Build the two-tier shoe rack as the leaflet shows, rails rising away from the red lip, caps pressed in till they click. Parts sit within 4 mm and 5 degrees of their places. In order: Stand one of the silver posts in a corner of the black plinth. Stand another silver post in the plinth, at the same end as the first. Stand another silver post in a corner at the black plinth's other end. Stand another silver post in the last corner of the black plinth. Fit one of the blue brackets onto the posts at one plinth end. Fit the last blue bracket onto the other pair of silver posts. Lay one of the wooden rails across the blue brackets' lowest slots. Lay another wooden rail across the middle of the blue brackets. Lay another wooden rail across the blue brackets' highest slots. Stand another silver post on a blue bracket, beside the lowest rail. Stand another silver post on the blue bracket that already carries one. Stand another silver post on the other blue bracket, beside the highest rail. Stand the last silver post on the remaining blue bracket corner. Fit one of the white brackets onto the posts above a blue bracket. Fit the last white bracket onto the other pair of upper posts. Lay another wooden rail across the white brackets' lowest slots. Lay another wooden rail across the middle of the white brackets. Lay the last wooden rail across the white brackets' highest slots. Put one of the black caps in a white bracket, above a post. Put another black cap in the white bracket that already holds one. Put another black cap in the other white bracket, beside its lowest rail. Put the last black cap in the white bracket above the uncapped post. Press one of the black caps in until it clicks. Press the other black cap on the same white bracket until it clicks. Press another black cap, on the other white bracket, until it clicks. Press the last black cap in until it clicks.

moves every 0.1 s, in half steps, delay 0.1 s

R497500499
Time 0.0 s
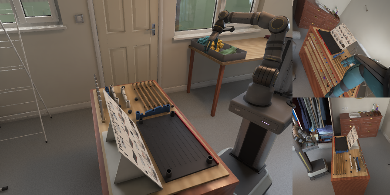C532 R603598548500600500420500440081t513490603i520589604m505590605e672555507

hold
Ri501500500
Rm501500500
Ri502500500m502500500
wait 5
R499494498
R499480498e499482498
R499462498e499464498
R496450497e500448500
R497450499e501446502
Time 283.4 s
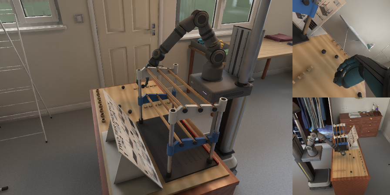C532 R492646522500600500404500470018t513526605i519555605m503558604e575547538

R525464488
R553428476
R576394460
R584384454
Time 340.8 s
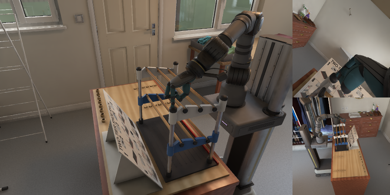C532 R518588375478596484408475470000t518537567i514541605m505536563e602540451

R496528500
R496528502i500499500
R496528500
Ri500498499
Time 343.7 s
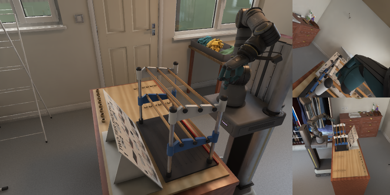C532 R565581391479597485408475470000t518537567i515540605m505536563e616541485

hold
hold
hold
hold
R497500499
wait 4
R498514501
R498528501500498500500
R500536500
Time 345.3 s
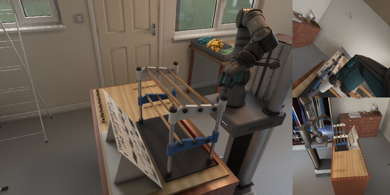C532 R565587391479597485408475469000t518537567i515540605m505536563e617541485

R498522501
R497526499
R496528500
R496528500
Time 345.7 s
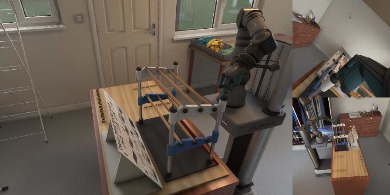C532 R565588391478596484408474469000t518537567i515541605m505536563e617541485

hold
Ri499499500
hold
hold
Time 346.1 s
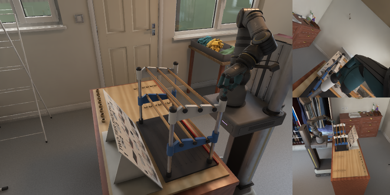C532 R565589391478596483409473469000t518537567i514542605m505536563e617541485

hold
Re514498488
Re530498485
Re546500480
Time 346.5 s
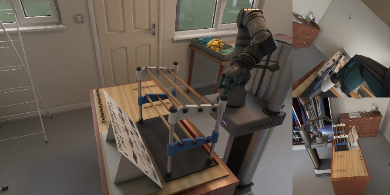C532 R565589391478596483409473469000t518537567i514541605m505536563e617541485

Re553502476
Re554504473
Re556506473
Re555508471
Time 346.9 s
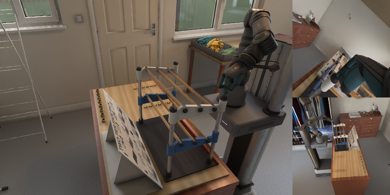C532 R565589391478596484409473469000t518537567i514541605m505536563e625541482

Re556512468
Re557514465
Re556516464
Re557518463
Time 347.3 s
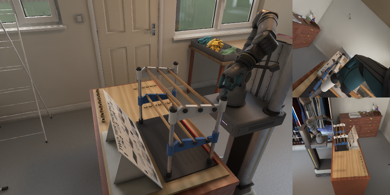C532 R565589391478596484409473469000t518537567i514541605m505536563e634543478

R496526500e548518465
R496522500e532512475
R496516500
R495512503
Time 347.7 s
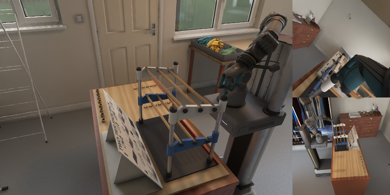C532 R565589391478596484409473469000t518537567i514541605m505536563e642546474

R496500502
R496486502i500500499
R481468503
R450448507
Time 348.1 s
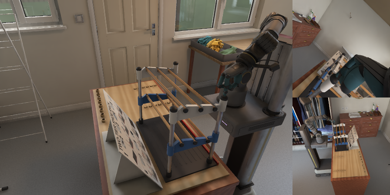C532 R565588391479597485408475469000t518537567i515539604m505536563e642546473

R416440515i500501500
R385448524
R369460533i499503501
R363472543i499504501
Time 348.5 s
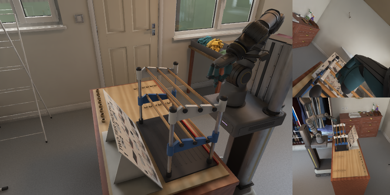C532 R553579393479597485408476469000t518537568i515538604m505536563e637543472

R365480551i500501501
R367484561i500501500
R373488572
R381490583
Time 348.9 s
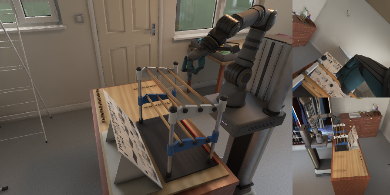C532 R532576401480597485408476469000t518537567i515539604m505536563e626539469

R392492598i500499500
R407494610
R427498623i500500501
R449500632
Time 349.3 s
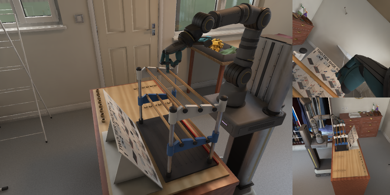C532 R515574416479597485408476469000t518537567i515539604m505536563e619538468

R472504639
R497506642
R516508641
R535508639
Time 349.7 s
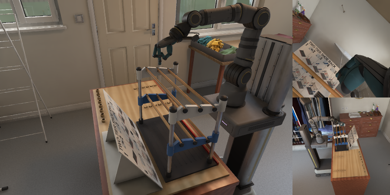C532 R511575437479597485408475469000t518537567i515539604m505536563e619539472

R549510634
R561512628
R570516624
R578518618
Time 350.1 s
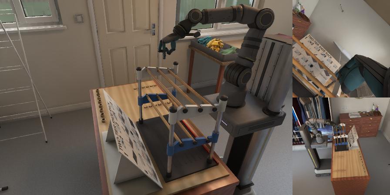C532 R519576458478596485408474469000t518537567i515539604m505536563e628541478

R576520605
R568522584
R552520559
R534518537
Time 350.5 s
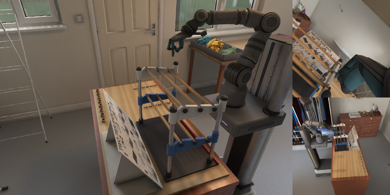C532 R531579475478596485408474469000t518537567i515539604m505536563e640547483

R518514522
hold
hold
R498502501
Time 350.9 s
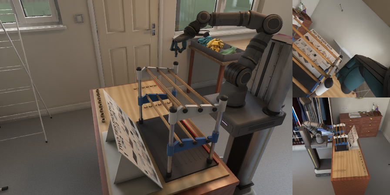C532 R534582478479596485408475469000t518537567i515539604m505536563e644549484

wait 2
R500514500
R501528502e503498487
R501536502
R498534501
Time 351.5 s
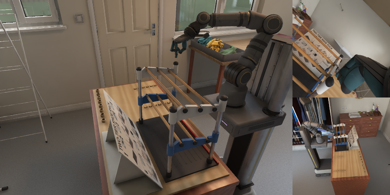C532 R535583478479597485408475469000t518537567i515539604m505536563e644550484

R497530499
R498526501
R498524501
R498524501
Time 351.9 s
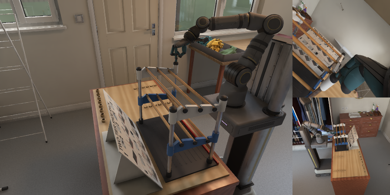C532 R535588479478596485408475469000t518537567i515539604m505536563e645549483

R497528499i499502501
R495530498501500497500
R496530497i499502501
hold
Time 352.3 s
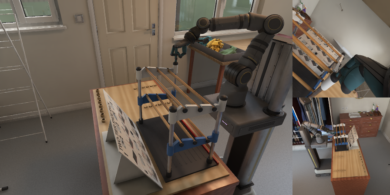C532 R535588479477596484408473470000t518537567i514541605m505536563e645549483

Ri500499500
Ri500501500
Ri499500500
Ri500498499
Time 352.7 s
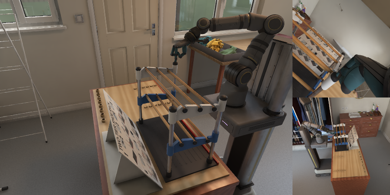C532 R535588479477596484409473470000t518537567i514542605m505536563e645550483

Ri500499500
R496524497i500498499
R496520497
R496514497i500498499
R496502497i501496499
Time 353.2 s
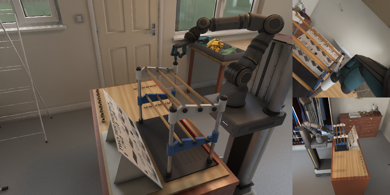C532 R535588479477596484408473470000t518537567i514541604m505536563e645550483

R496486497i500498500
R479468493
R446448482i500501500
R410444471
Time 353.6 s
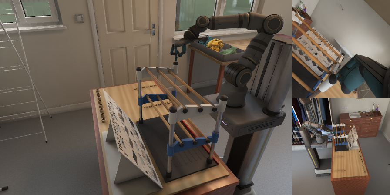C532 R534586478479597485408475469000t518537567i515538604m505536563e644549482

R382452460
R366468455
R360478451i499504501
R357490450
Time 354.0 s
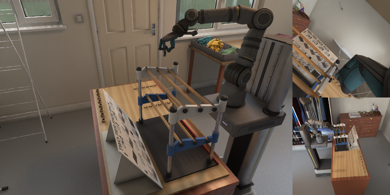C532 R517578473480597485408476469000t518537568i515538604m505536563e629542480

R357498450
R371508455i500501501
R393516464
R425522475
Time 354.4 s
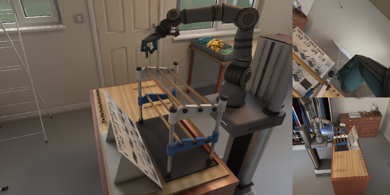C532 R495578465480597485408476469000t518537567i515539604m505536563e607538470

R453524485i500501500
R477520494
hold
Ri500499500
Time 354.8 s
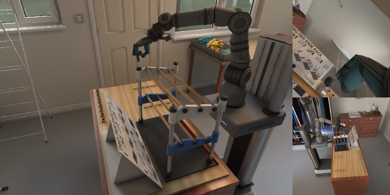C532 R487581462479597485408476469000t518537567i515540604m505536563e597540463

R498502501
Ri500499500
Ri500501500
R498502501
R497514499
